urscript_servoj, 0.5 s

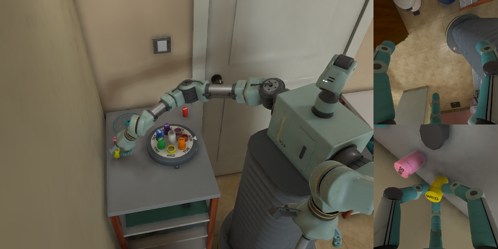R joints 66 49 -73 74 69 -83 -28, 653 -473 867, 43 -34 -84, 20 94 -27, 26, tips 0 -22 145, 17 10 145, -18 11 145. L joints -14 130 42 115 -82 111 -80, 337 301 1220, 0 0 -100, 0 -100 0, 142, tips 0 82 147, 71 -41 147, -71 -41 147. Torso joints 371. Base. Camera 725 472 1930, -29 -64 -71, -91 41 0
servoj([1.1603, 0.8608, -1.2755, 1.2926, 1.2001, -1.4433, -0.4920]) # right
rq_move(208) # right
set_thumb([0.000, -0.022, 0.145]) # right
set_index([0.017, 0.010, 0.145]) # right
set_middle([-0.018, 0.011, 0.145]) # right
servoj([-0.2472, 2.2645, 0.7290, 2.0122, -1.4312, 1.9344, -1.4022]) # left
rq_move(0) # left
set_thumb([0.000, 0.082, 0.147]) # left
set_index([0.071, -0.041, 0.147]) # left
set_middle([-0.071, -0.041, 0.147]) # left
set_torso([0.371])
set_base([0.000, 0.000, 0.0000])

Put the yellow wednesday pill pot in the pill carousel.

servoj([1.2729, 0.9616, -1.3071, 1.5779, 1.4108, -1.7674, -0.1504]) # right
rq_move(235) # right
set_thumb([0.000, -0.013, 0.142]) # right
set_index([0.006, 0.004, 0.139]) # right
set_middle([-0.006, 0.002, 0.139]) # right
servoj([-0.2455, 2.2641, 0.7290, 2.0129, -1.4310, 1.9354, -1.4023]) # left
set_base([0.000, 0.000, 0.0001])
